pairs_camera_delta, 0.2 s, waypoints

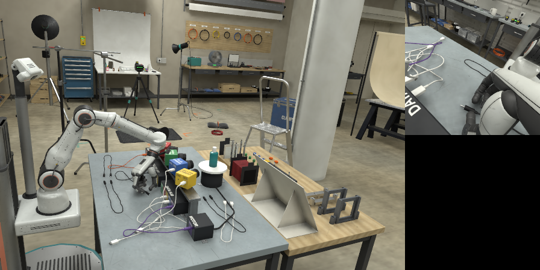R -300 309 1642, 16 98 10, -78 19 -60, 10, tips 24 44 155, 25 90 157, 9 61 105, -14 57 94, -30 55 84. Base. Camera 836, 8 -95 -31

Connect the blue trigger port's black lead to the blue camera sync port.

position x=-1 y=+9 z=+4 rotation rx=+0.1 ry=-0.1 rz=-0.2 grip=+1 thumb thumb_x=+0 thumb_y=+0 thumb_z=+0 index index_x=+0 index_y=-1 index_z=+0 middle middle_x=+0 middle_y=+0 middle_z=+0 ring ring_x=+0 ring_y=+0 ring_z=+0 little little_x=+0 little_y=+0 little_z=+0 | base forward=+0 left=+0 turn_left=+0.0
